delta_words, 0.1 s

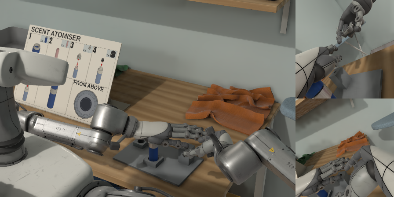R 119 687 1002, -67 51 55, 63 0 77, 39, tips 12 13 134, 16 89 135, 7 47 80, -11 43 71. L 67 774 1073, 48 88 1, -88 48 -1, 40, tips 30 -104 101, 29 -155 104, 5 -166 110, -19 -156 106. Camera 816, -1 47 88, 100 1 0

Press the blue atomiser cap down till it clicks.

R down 1 away 1 tipaway 0 open 1t500499500i500500500m500500500r500500499 L down 14 tipaway 0 open 1t500500500i500500500m500500500r500500501
